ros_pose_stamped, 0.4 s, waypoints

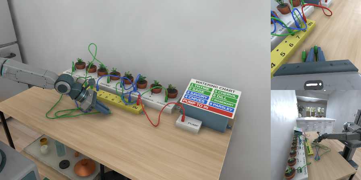R 576 -75 25, 44 -63 -64, -82 -57 -1, 13. Base. Camera -76 -588 625, 75 42 -51, 51 -86 4
pose: {position: {x: 0.5760, y: -0.0745, z: 0.0250}, orientation: {x: 0.802, y: -0.423, z: 0.374, w: 0.194}}
gripper: {position: 0.0127}
base: {forward: 0.0000, left: 0.0000, turn_left: 0.000}

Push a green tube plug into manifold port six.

pose: {position: {x: 0.5762, y: -0.0730, z: 0.0730}, orientation: {x: 0.754, y: -0.563, z: 0.272, w: 0.201}}
gripper: {position: 0.0003}
